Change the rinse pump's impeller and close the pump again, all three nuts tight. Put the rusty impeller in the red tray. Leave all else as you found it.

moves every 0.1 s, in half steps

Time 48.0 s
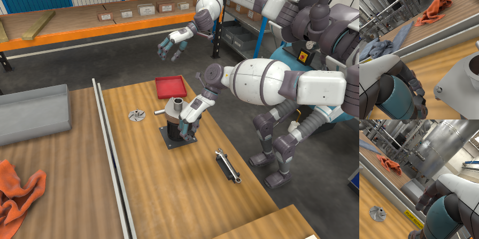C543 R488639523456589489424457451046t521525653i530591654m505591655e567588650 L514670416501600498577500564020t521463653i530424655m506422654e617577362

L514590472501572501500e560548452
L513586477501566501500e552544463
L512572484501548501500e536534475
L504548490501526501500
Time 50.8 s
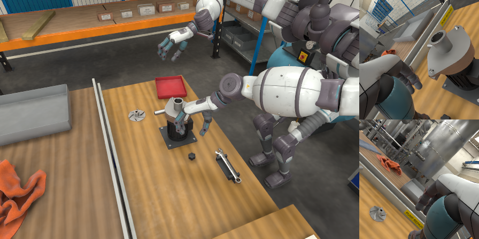C543 R488639522456589489424457451046t521525653i530591654m505591655e567588650 L516662414491599486599507484058t521481653i530403655m506403655e636571353

L484394545476558508500e505470507
L475416569476560508500e478464521
L467436591476558508500e452460535
L462460605479554508500e436464544
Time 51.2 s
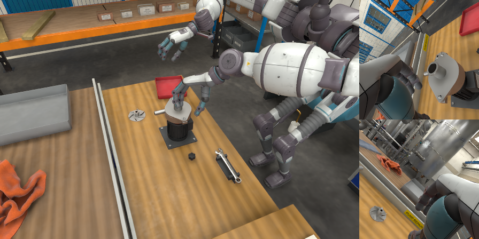C543 R488639522456589490424457451046t521525653i530591654m505591655e567588650 L511640427474593475580506440058t521481653i530403655m506403655e633564357

L462480605481550507500e430474548
L466500585483540507500e438486541
L476516562489528506500e451502531
L489532530495516503500e472514513
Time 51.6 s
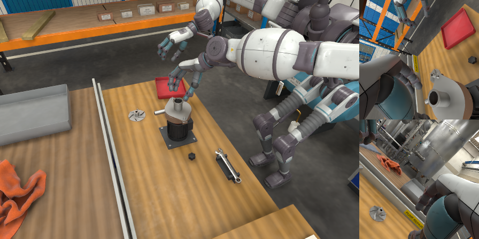C543 R488639523456589490424457451046t521525653i530591654m505591655e567588650 L504638445463589473560500420058t521481653i530403655m506403655e620560366

L498540509e486522501
L500526500e493516499
L500510500e500506497
Le501500499
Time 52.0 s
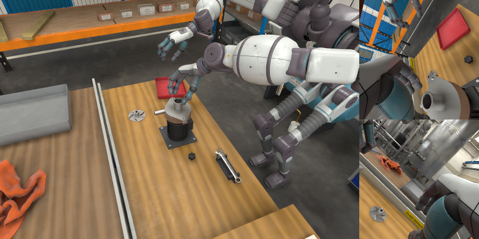C543 R488639522456589490424457451046t521525653i530591654m505591655e567588650 L503644447461588473556500417058t521481653i530403655m506403655e618563366

hold
L500502500t501499500i500501500m500501500
L501516501
L503530503
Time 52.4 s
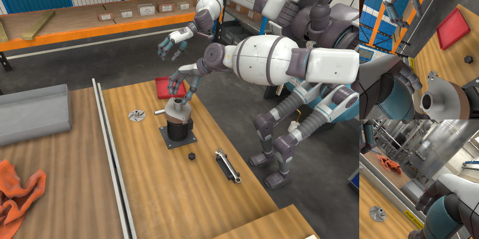C543 R488639522456589490424457451046t521525653i530591654m505591655e567588650 L503644447461588473556500417058t521481653i530403655m506403655e617563366

L501536501
L500534500e492516500
L500530500e493510502
L501526501t500498500i500503500m500502500
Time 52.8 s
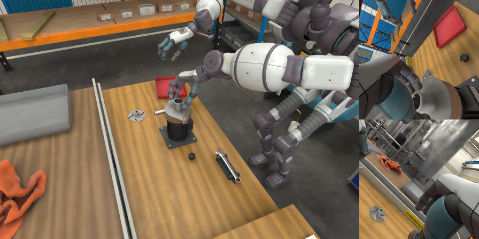C543 R488639522456589490424457451046t521525653i530591654m505591655e567588650 L503652447461588473556500417057t522480653i530403655m506403655e616567366

L501518501t500495500i500506500m500505500
L500508500m500505500
Lt500496500i500506500m500505500
Lt500496500i500506500m500505500
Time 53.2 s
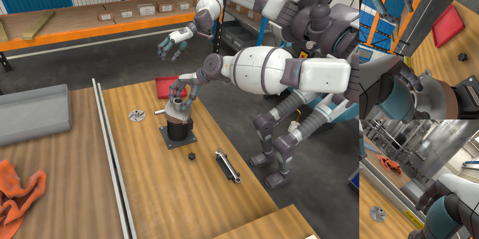C543 R488639522456589490424457451046t521525653i530591654m505591655e567588650 L503654448461588473556500417046t522476653i530410655m506409655e615568366

Li500506500m500505500
Lt500496500i500506500m500505500
Lt500496500i500506500m500505500
Lt500496500i500502500m500505500
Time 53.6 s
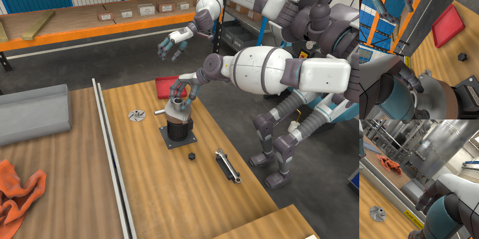C543 R488639522456589490424457451046t521525653i530591654m505591655e567588650 L503654448461588473556500417036t522472653i530416655m506415655e615568366

Lt500496500i500501499m500506500
Lt499499500m500500499
Lt500488497i499512497m500504498
Lt502476493i499520495m501509496
L501496499t503466489i499526492m501513495
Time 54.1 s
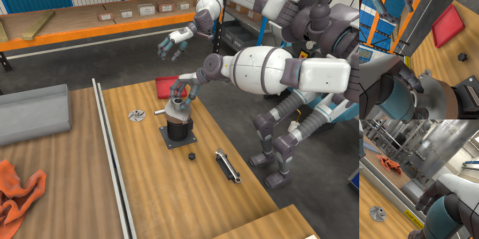C543 R488639522456589490424457451046t521525653i530591654m505591655e567588650 L503654448461588473556500417031t522468653i530418655m506417654e615568366

L500472497
L498446496m500513496
L494428486e521464497
L490430467e525464496
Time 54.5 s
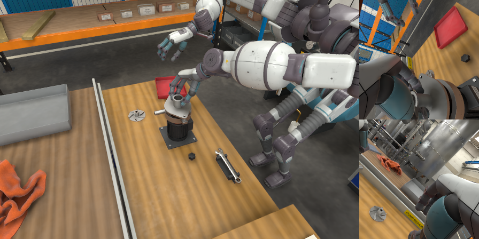C543 R488639522456589490424457451046t521525653i530591654m505591655e567588650 L502647446462588474556500417029t523468653i530419655m505418655e617565366

L479446433e529486486
L469474402e530514476
L463506383e524534473
L461526384e516544477
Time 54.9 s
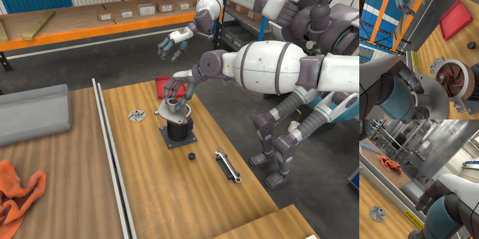C543 R488639522456589490424457451046t521525653i530591654m505591655e567588650 L497642428462589474556500417029t523468653i530419655m505419655e623566361

L466546397e510548480
L471566409e505556483
L476582419e498560487
Re500498500 L476590425t501466488e494566492
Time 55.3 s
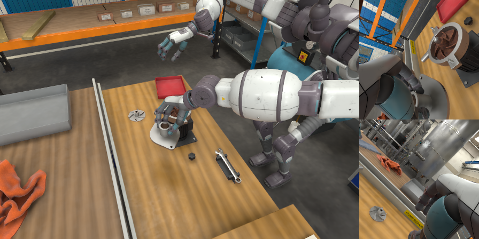C543 R488639522456589490424457451046t521525653i530591654m505591655e567588650 L490654410462589474556500417029t523468653i530420655m505419655e624579358

L478590426e493568493
L479592427e493570496
L479588430e493570499
L480580436e486570504
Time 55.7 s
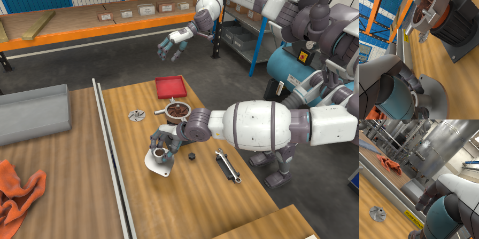C543 R488639522456589490424457451046t521525653i530591654m505591655e567588650 L485677392462589474556500417029t523468653i530419655m505419655e622594357

L486564453e495556503
L493546475e490536505
L497528492e497520503
L500524500e495516503
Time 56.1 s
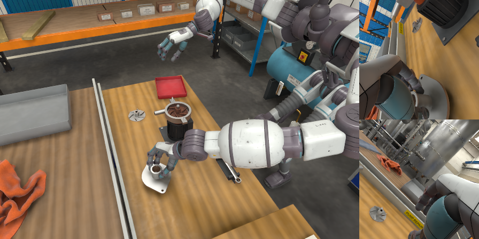C543 R488639522456589490424457451046t521525653i530591654m505591655e567588650 L482690385462589474556500417029t523468653i530419655m505418655e620604358

L501524501e495514503
L501528501t500474492i500517495m501509496e497512503
L501516499t500491498i500506499m500503499
L501504501t500501500i499500500m500500499
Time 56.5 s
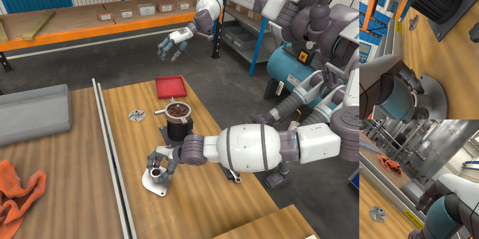C543 R488639522456589490424457451046t521525653i530591654m505591655e567588650 L482695385461588474556500417030t522469653i530419655m505418655e619607359

Li499499500m500499500
L503504500t501500500
Lt501500500i500499500m500499500
Lt501502500i500497500m500497500
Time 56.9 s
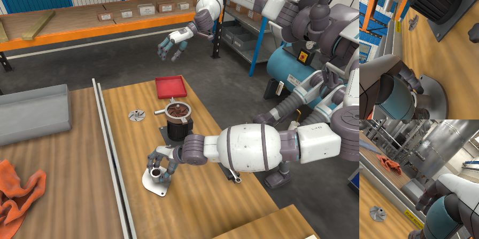C543 R488639522456589490424457451046t521525653i530591654m505591655e567588650 L482695385461588474556500417034t522471653i529417655m505416655e619607359

Lt500505499i500493499m500493499
Lt499508499i501490499m501490499
Lt499509500i500489500m501490500
Li500491500m501492500
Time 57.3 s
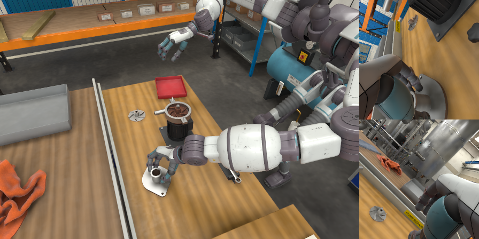C543 R488639522456589490424457451046t521525653i530591654m505591655e567588650 L482695385461588474556500417051t522478653i530407654m505406654e620607359

Li500495500m500496500
L500498500
L500478500
L500454500
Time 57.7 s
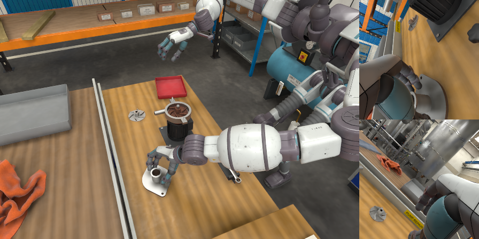C543 R488639522456589490424457451046t521525653i530591654m505591655e567588650 L482694385461588473556500417059t522482653i530402654m505402654e620606359

L501436501
L509434502500498500500t500497500i500501500m500501500e514456491
L530452505507484498500t500494500i500504500m500505500e527442484
L553470507513470498500t500491500i500508500m500508500e540428479
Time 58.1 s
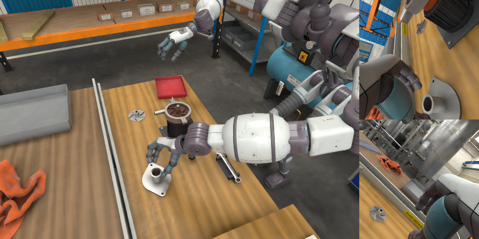C543 R488639522456589490424457451046t521525653i530591654m505591655e567588650 L485681385462589473560501420055t522479653i530403654m505404654e623597356

L568488508514464496500t500489500i500510500m500511500
L570492509515464495500t500489500i500511500m500511500e546440482
L570500509515464495500t500498500i500502500m500501500e554484476
L571504510517462493500i500499500m500501500e570528467
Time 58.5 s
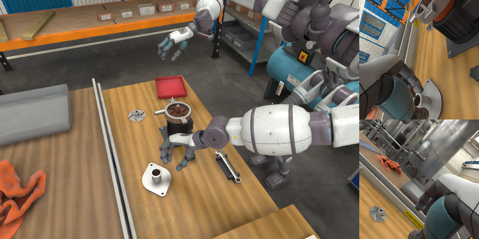C543 R488639522456589489425457451046t521525653i530591654m505591655e567588650 L500680387472592474579507438033t522468653i530415654m505415655e633586352

L586504512519454493500t499500500i500501500m500503500e590566460
L598498510521446495500t500496500i500504500e594566464
L608500508521442495500e595546470
L611498511521442495500t500493498i500503499m500502499e584530479
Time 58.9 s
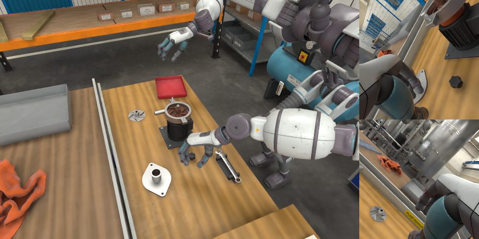C543 R488639522456589489425457451046t521525653i530591654m505591655e567588650 L520680389484597479596510472029t522467653i530416654m505418654e652598344

L610498513522442493500t501483495i500510497m501506498e580520483
L610502513524442492500t500499500i500500501m500501500e574514486
L610504510524442492500t500496500i500503500m500502500e572510489
L604508510521446492500t499510503i500496502m500497502e563510492
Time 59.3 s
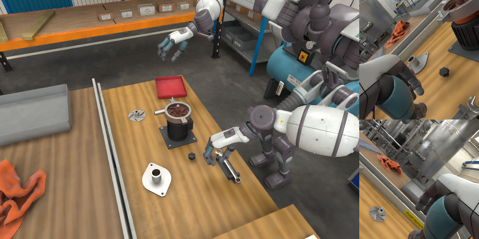C543 R488639522456589489424457451046t521525653i530591654m505591655e567588650 L544680392494599492599507515019t522459652i530420654m506421654e669602341

L580516507515460495500m500497500e547508496
L553530507510474495500m500498500
L523540504507488495500i500499500m500499500
L507542501503496497500
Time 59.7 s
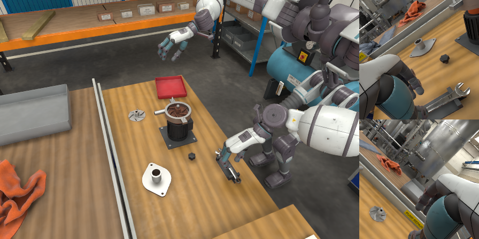C543 R488639522456589489425457451046t521525653i530591654m505591655e567588650 L556685394497600499593503536027t521466653i530418655m506418654e676604341

L500528500
hold
hold
hold
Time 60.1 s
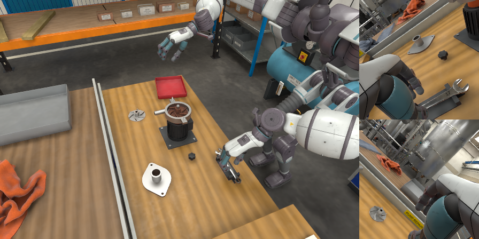C543 R488639522456589490424457451046t521525653i530591654m505591655e567588650 L557689394498600499593502537027t521466653i530418655m506418655e675606341

L501516499t500498500i500501500
L503532500i500502500m500501500
L503538500
L500530500t500497500i500502500m500502500
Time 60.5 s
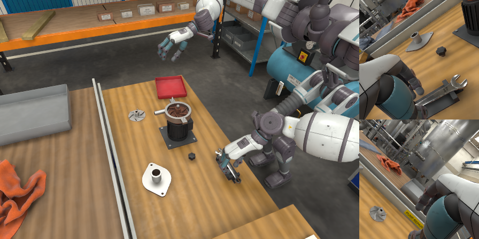C543 R488639522456589490424457451046t521525653i530591654m505591655e567588650 L557694394498600499593502537025t521464654i530420655m506419654e675608341

L500518500t500494500i500504500m500505500
L500508500i500505500m500505500
Lt500495500i500505500m500505500
Lt500495500i500506500m500505500
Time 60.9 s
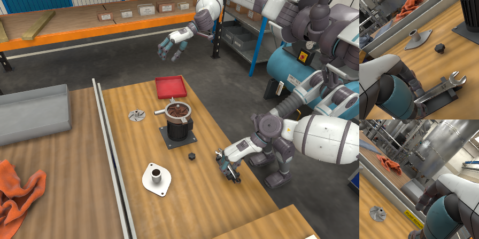C543 R488639522456589490424457451046t521525653i530591654m505591655e567588650 L557696394498600499593502537014t521459654i530424655m506424655e675609341

Lt500497500i500506500m500505500
Lt500496499i500503499m500501499
Lt501489496i500506497m500502498
Lt502482494i500509496m500503498
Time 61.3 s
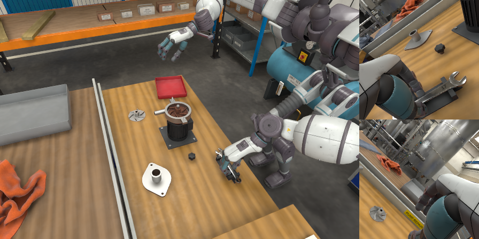C543 R488639522456589490424457451046t521525653i530591654m505591655e567588650 L557696394498600499593502537012t521458654i530427655m506426654e675609341

Lt502481494i500511496m500505498
Lm500506498
L500494500
L499474501e497482500
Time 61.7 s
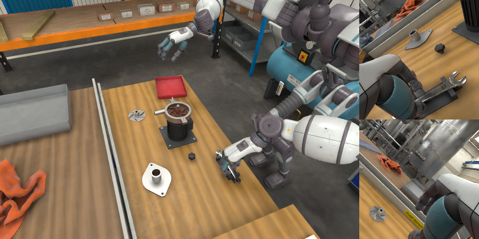C543 R488639522456589490424457451046t521525653i530591654m505591655e567588650 L557696394498600499593502536010t521456653i530427655m505426654e675609341

L495452503500502500500e501476499
L475436513500512500500
L453434522500526500500
L430434533500540500500
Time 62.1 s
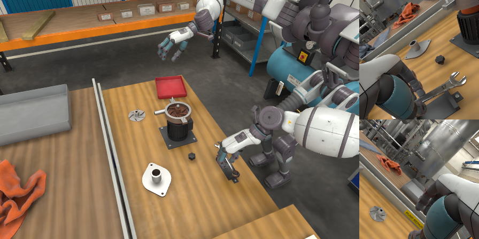C543 R488639522456589490424457451046t521525653i530591654m505591655e567588650 L552685396498600499596502528010t521456653i530427655m505426654e672604341

L416434537499546501500
L409432542500550503500e428462511
L412434541500550503500
L412432541500548503500
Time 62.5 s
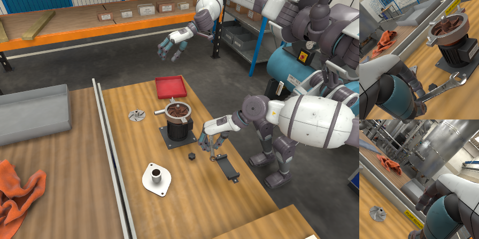C543 R488639522456589490424457451046t521525653i530591654m505591655e567588650 L534671405497600499600503493010t521456653i530427655m505426654e658597343

L412434541501548501500
L410434540501550501500
L410436540500550503500
L409436542500550503500
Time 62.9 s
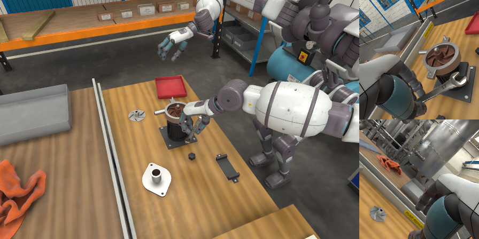C543 R488639522456589490424457451046t521525653i530591654m505591655e567588650 L518659412496600500593503462010t521456653i530427655m505426654e640592348

L409442542500550503500e400494545
L403456545499552501500
L399472546499552501500
L395494548499552501500
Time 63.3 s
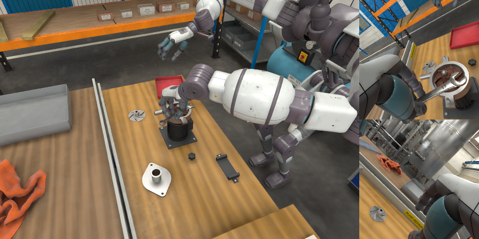C543 R488639522456589490424457451046t521525653i530591654m505591655e567588650 L495647423496600502569504428010t521456653i530427655m505426654e617593360

L396508547500550503500e378534594
L409518544500544503500e389530596
L425522535499534501500e410524591
L459534519499520501500e449524556
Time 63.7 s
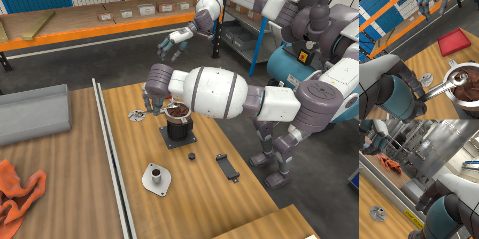C543 R488639522456589490424457451046t521525653i530591654m505591655e567588650 L476651432496600504542505410010t521456653i530427655m505426654e594600380

L483534507e484518521
L500528497
hold
hold
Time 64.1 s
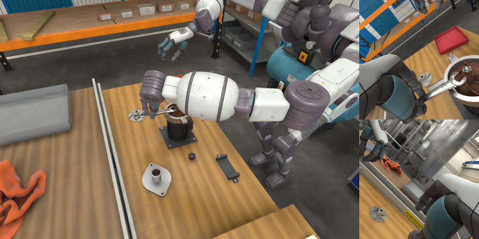C543 R488639522456589490425457451046t521525653i530591654m505591655e567588650 L473656432495600504539505408010t521456653i530427655m505426654e591603383

hold
L506500500500498497500
L510500498501498496500
L510498501
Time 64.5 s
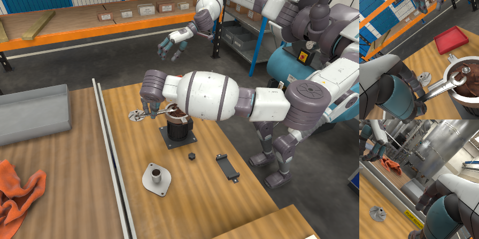C543 R488639522456589490424457451046t521525653i530591654m505591655e567588650 L474656433497600504540505409010t521456653i530427655m505426654e592603382

L507498504
L502500510500504500500
L497500516500512500500
L492500527501524499500
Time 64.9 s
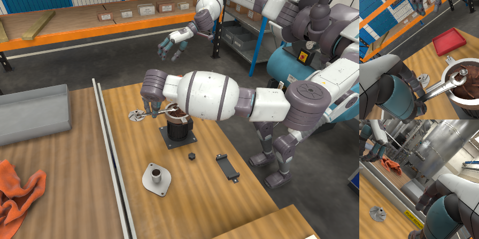C543 R488639522456589490424457451046t521525653i530591654m505591655e567588650 L475656434497600504537505407010t521456653i530427655m505426654e591603383

L490500534500532497500
L492500536499534499500
L497498530500528500500
L501500517500516500500
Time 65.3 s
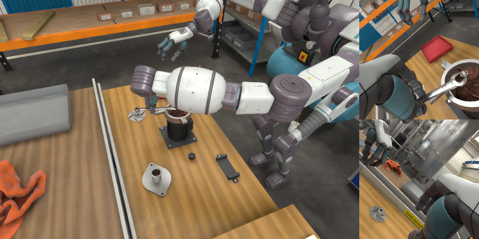C543 R488639522456589490424457451046t521525653i530591654m505591655e567588650 L473656441498600505515505401010t521456653i531427655m505426655e583605394

hold
hold
hold
L506500505499502499500e501494499
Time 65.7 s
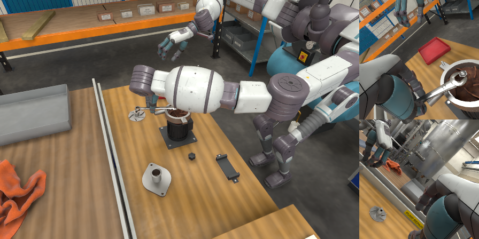C543 R488639522456589490424457451046t521525653i530591654m505591655e567588650 L474656442498600505513505401010t521456653i531427655m505426655e582605395

L512502505e508496491
L511500497500494500500e514496478
L508500485500484500500
L505498480500480500500
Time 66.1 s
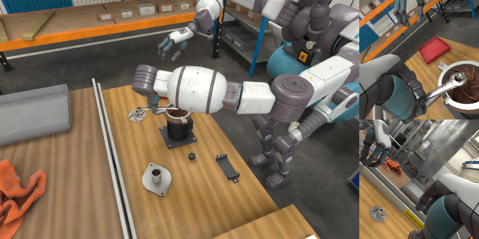C543 R488639522456589489424457451046t521525653i530591654m505591655e567588650 L476656441498600504517504402010t521456653i531427655m505426655e585604391

L505498480501478501500
L509500475501472501500
L513500471500466500500
L515498468500462500500e547486445
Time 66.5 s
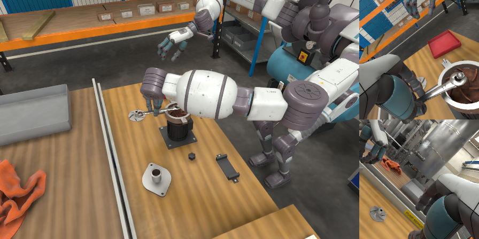C543 R488639522456589489424457451046t521525653i530591654m505591655e567588650 L477656436498600503536504407010t521456653i531427655m505426655e592604382

L517498469501462501500e548482446
L520498469501462501500i499512496m501507497e552480448
L520498475503466500500e544482457
hold
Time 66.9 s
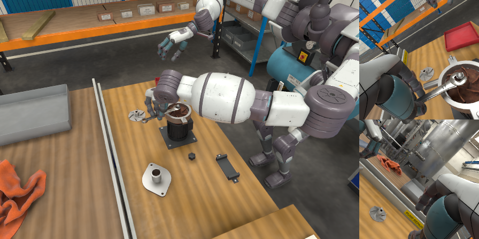C543 R488639522456589489425457451046t521525653i530591654m505591655e567588650 L481656430497600503560505420010t521456653i530427655m506426654e602600372

L500500497500498500500
L494500500
L493500496
hold
